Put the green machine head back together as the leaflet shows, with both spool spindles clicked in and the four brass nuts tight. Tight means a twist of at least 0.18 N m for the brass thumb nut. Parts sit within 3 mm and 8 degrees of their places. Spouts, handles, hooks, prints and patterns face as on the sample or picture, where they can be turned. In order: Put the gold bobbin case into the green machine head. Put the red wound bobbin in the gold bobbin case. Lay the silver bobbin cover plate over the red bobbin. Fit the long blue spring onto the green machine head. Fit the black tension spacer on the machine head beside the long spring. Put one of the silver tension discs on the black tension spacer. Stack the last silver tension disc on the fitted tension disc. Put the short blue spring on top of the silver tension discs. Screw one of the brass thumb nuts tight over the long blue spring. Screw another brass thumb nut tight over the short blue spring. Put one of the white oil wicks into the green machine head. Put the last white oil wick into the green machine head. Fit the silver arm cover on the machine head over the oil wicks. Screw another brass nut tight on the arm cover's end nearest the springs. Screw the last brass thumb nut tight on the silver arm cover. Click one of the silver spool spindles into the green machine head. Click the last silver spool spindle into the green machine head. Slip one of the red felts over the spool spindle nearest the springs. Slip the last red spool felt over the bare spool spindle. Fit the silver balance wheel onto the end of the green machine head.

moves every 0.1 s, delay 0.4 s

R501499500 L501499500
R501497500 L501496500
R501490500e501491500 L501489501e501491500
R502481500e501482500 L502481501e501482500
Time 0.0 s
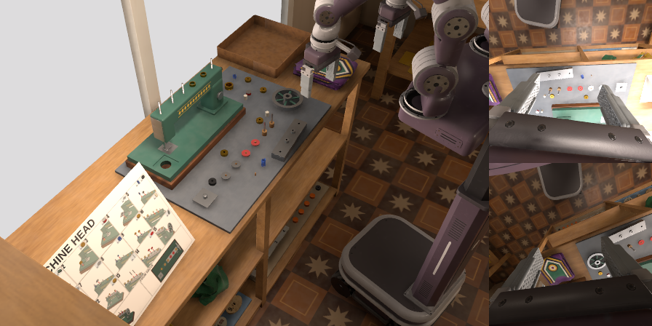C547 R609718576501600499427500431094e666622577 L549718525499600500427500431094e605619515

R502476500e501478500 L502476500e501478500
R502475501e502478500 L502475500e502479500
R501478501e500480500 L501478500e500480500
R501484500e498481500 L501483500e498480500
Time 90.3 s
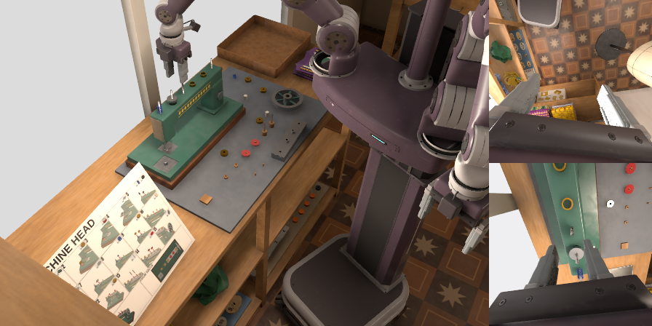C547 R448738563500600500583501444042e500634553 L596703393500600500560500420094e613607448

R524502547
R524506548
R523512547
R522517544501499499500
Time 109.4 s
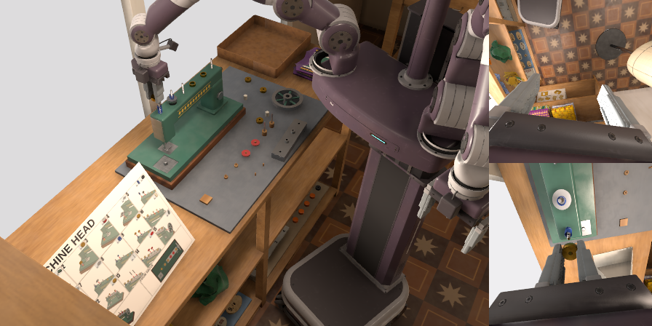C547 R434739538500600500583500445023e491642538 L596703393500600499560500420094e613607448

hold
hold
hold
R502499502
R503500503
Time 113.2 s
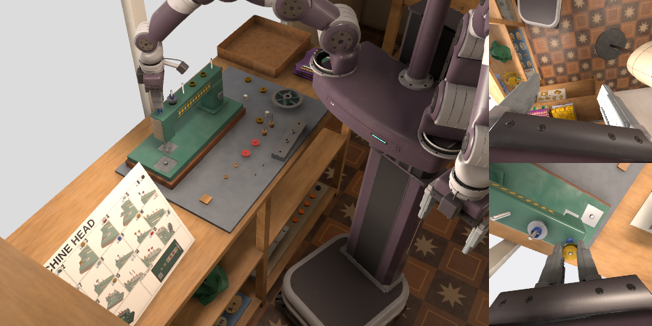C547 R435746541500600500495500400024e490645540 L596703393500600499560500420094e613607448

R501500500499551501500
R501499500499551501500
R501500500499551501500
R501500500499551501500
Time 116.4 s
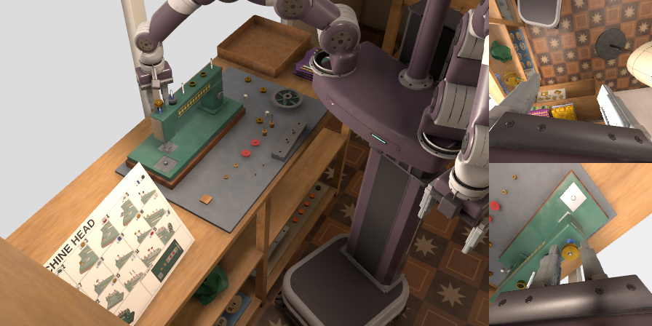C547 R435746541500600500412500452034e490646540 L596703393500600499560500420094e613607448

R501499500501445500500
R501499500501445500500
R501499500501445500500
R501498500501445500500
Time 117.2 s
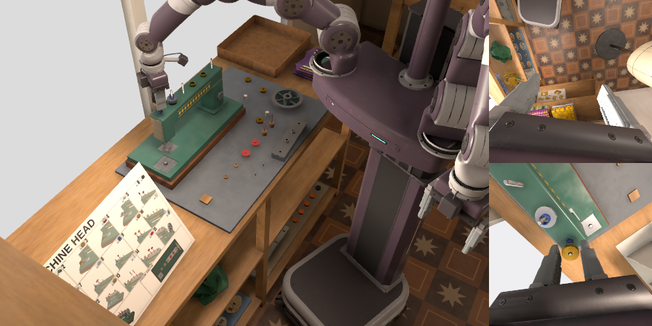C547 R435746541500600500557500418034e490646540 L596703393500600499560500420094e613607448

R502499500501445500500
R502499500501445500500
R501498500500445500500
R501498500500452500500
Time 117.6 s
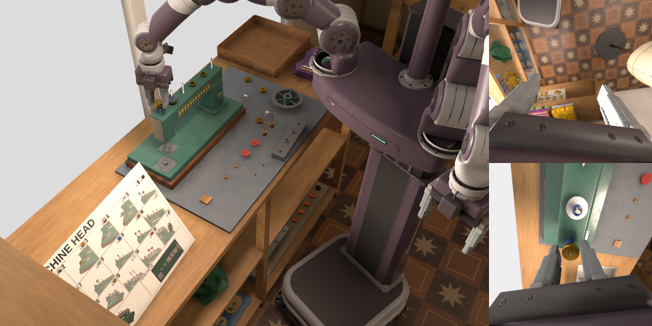C547 R435746541500600500599500487034e490646540 L596703393500600499560500420094e613607448

R501499501500473500500
hold
R502499500
R502499500500500501477
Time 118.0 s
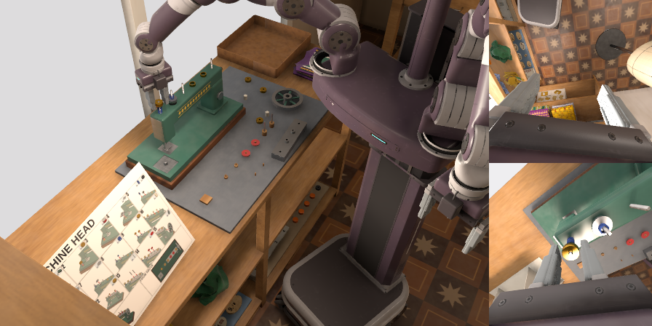C547 R435746541500600500576500565034e490646540 L596703393500600499560500420094e613607448

hold
hold
hold
R501499500500507500495
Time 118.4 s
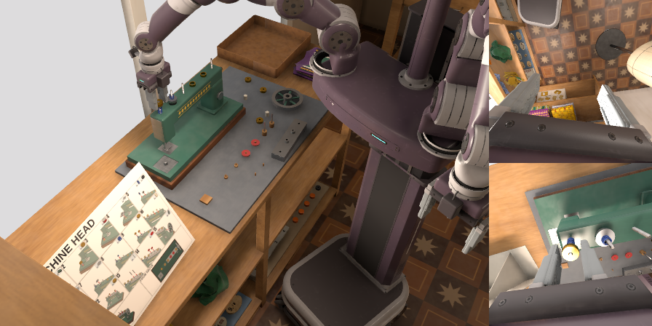C547 R435746541500600500558500581034e490646540 L596703393500600499560500420094e613607448

R501499500500528500500
R501499500499547500500
R501499500499554500500
R501499500499555500500
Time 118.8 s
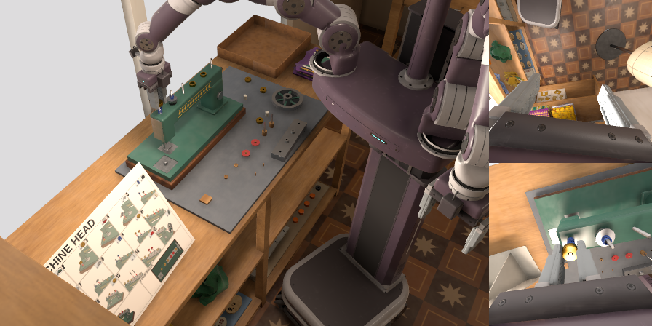C547 R435746541499600500558501582023e491646540 L596703393500600499560500420094e613607448

R501499500499555500500
R501499500499555500500
R501499500499554500500
R501499500499555500500
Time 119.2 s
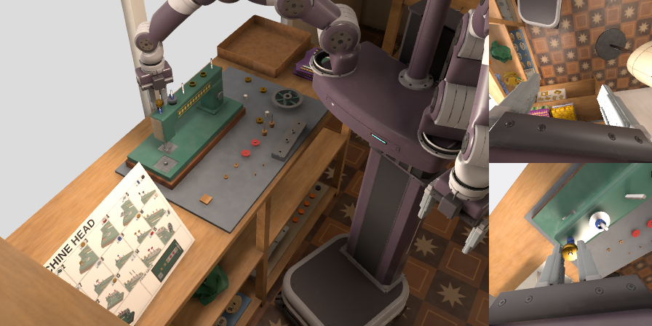C547 R435746541500600500594500535024e491646540 L596703393500600499560500420094e613608448

R501499500499555501500
R501499500499555501500
R501499500499555500500
R501499500499555500500
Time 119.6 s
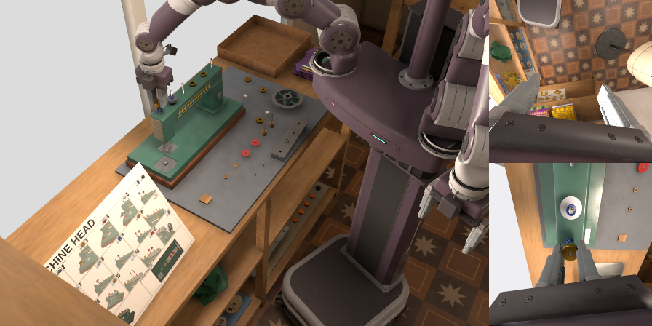C547 R435746541500600500589500454024e491646540 L596703393500600499560500420094e613608448

R501498500499555501500
R501498500499554501500
R501498500499555501500
R501498500499555501500
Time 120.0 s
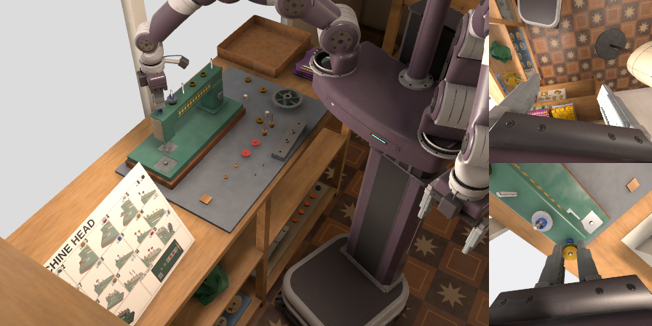C547 R435746541500600500525500403024e491646540 L596703393500600499560500420094e613608448

R501498500499555501500
R501498500499555501500
R501498500499554501500
R501498500499555501500
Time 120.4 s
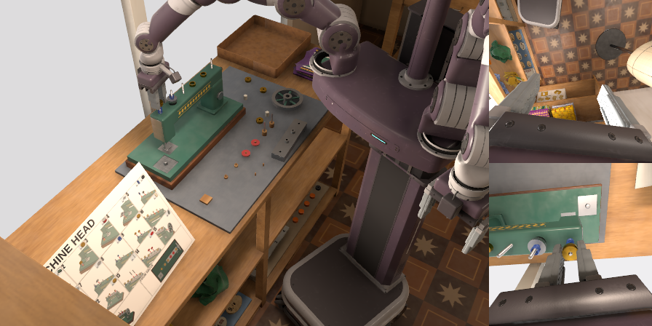C547 R435746541500600500445500417024e491646540 L596703393500600499560500420094e613608448

R501498500499555501500
R501498500499554501500
R501498500499555501500
R501498500500555501500e498496500 Le500501500
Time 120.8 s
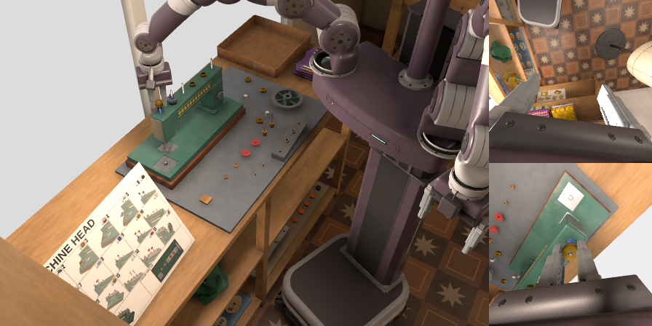C547 R435746541501600500401501485024e491646540 L596703393500600499560500420094e613607448

R501498500500555501500
R501498500500548501500
R501498500500527501500
hold
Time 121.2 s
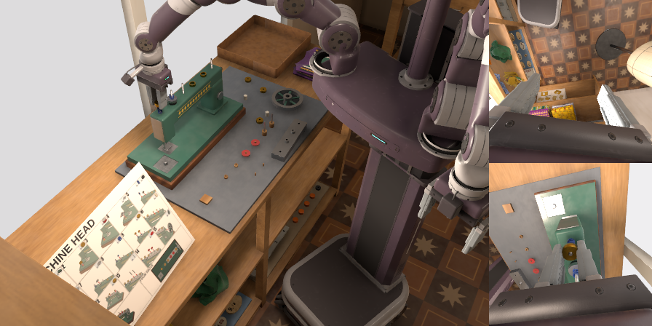C547 R435746541500600499423501564024e491646540 L596703393500600499560500420094e613607448

hold
hold
hold
hold
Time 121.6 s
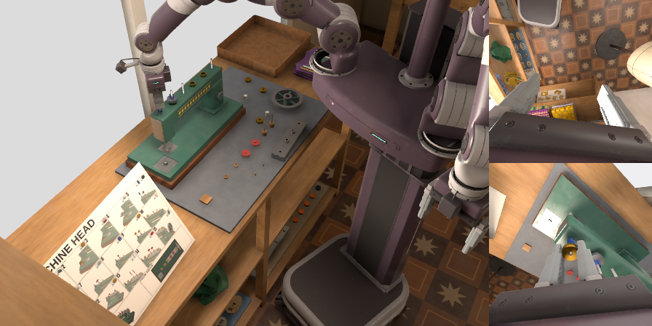C547 R435746541500600500478500597024e490646540 L596703393500600499560500420094e613608448

R502497500
hold
hold
hold
R502497500500500500510
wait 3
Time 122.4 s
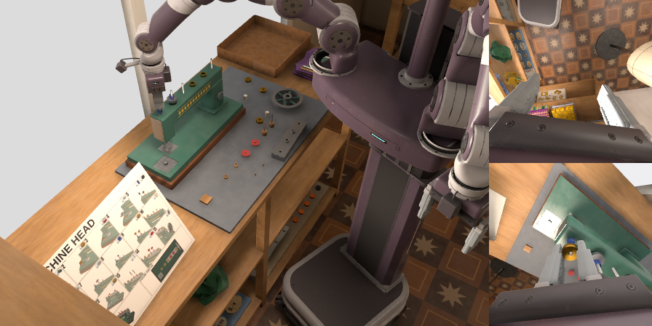C547 R435746541500600500478500598024e490645540 L596703393500600499560500420094e613608448

R501500500500493500500
R501500500500473500500
R501499500500454500500
R501498500500446500500
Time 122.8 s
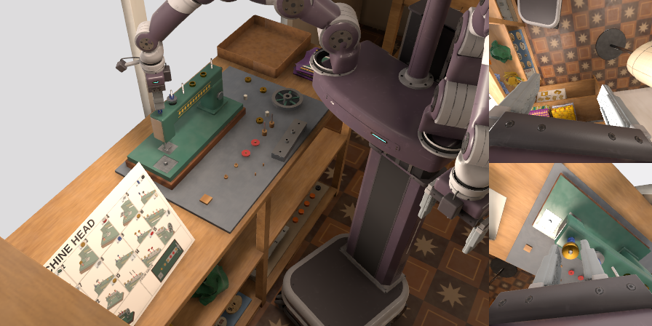C547 R435746541500600500478500598034e490645540 L596703393500600499560500420094e613608448

R502498501501445500500
R502499501501445500500
R501499500500446500500
R501499500500446500500
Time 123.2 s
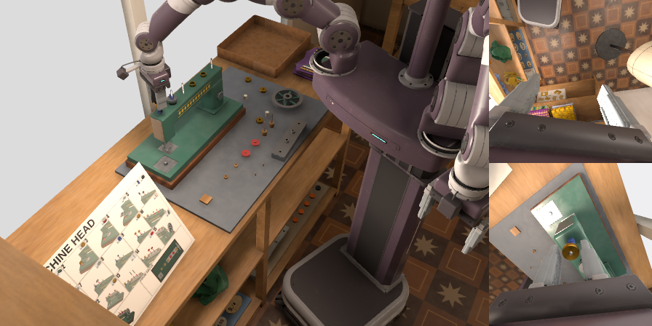C547 R435746541500600500435500576034e490645540 L596703393500600499560500420094e613608448

R501499500501445500500
R501498500501445500500
R501498500500445500500
R501499500500445500500
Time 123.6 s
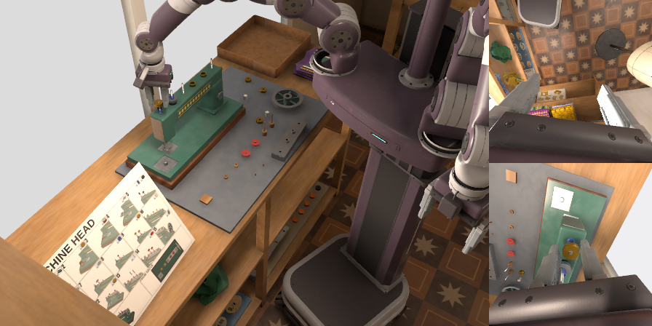C547 R435746541500600500400500503034e490645540 L596703393500600499560500420094e613608448

R501499500501445500500
R502499500501446500500
R502499500501445500500
R501499500501445500500
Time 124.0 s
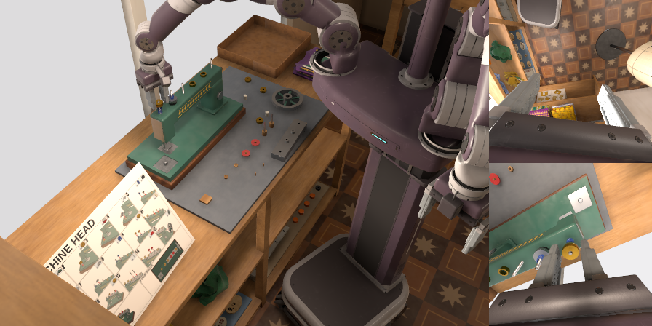C547 R435746541500600499432499427034e491645540 L596703393500600499560500420094e613608448

R501499500501445500500
R502499500501445499500
R502499500501446500500
R501499500500446500500
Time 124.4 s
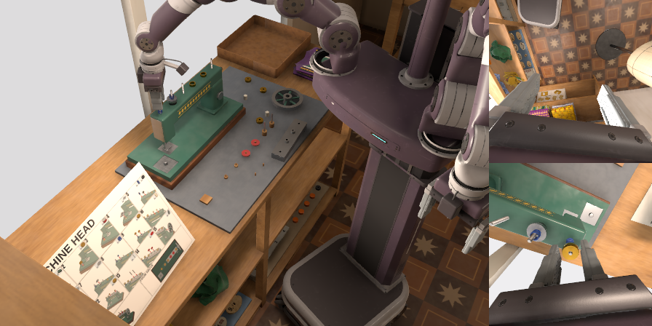C547 R435746541499600500508500400034e491645540 L596703393500600499560500420094e613608448

R501499501500445500500
R501499501501445500500
R501499500501445500500
R501499500501445500500
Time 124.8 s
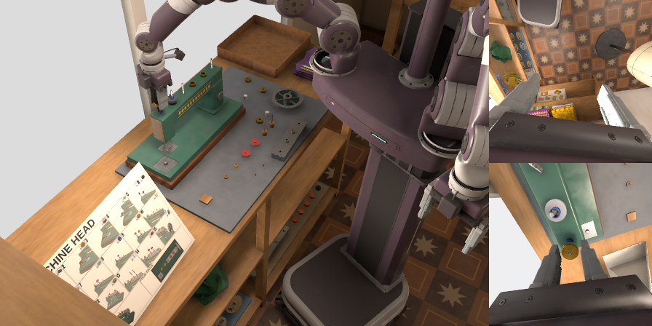C547 R435746541500600500573500431034e491645540 L596703393500600499560500420094e613608448

R502499500501445500500
R501498500500446500500
R501498500500453500500
R501499500500473500500
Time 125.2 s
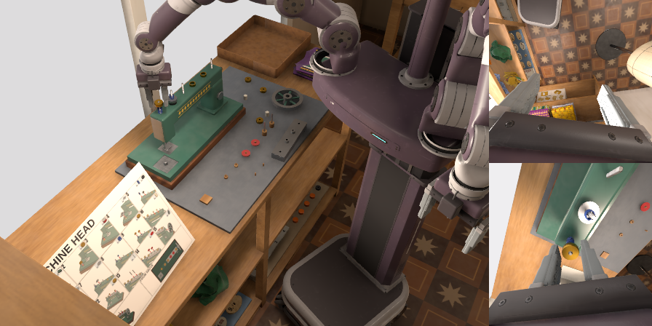C547 R435746541500600500600500508034e490646540 L596703393500600499560500420094e613608448

hold
R502499500500499501500
R502498500500500501477
hold
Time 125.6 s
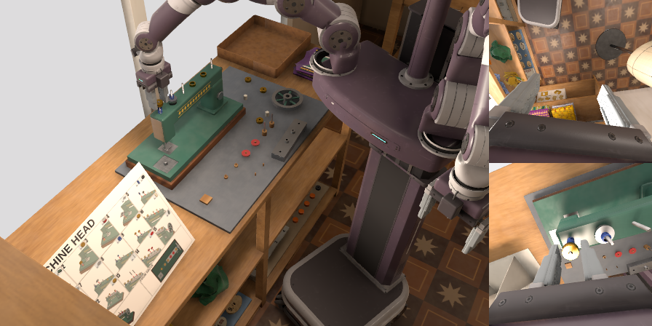C547 R435746541500600500560500580034e490646540 L596703393500600499560500420094e613608448

hold
hold
R501499500500507500495
R501499500500528500500
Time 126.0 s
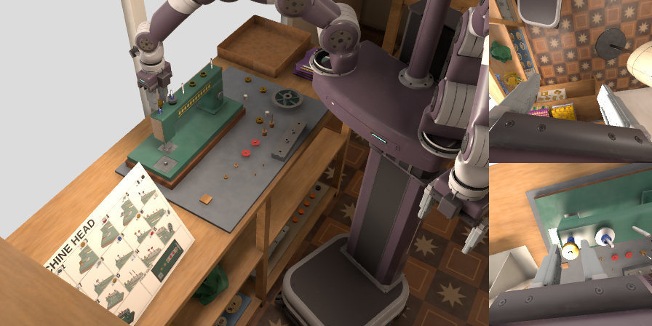C547 R435746541500600500558501582024e491645540 L596703393500600499560500420094e613608448

R501499500499547500500
R501499501499554500500
R501499501499555500500
R501499501499555500500
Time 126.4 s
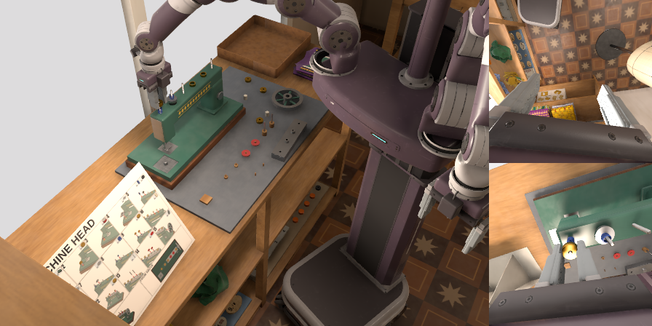C547 R435746541500600500566500575023e491645540 L596703393500600499560500420094e613608448

R501499501499554500500
R502499501499554500500
R502499501500555500500
R502499501500555500500
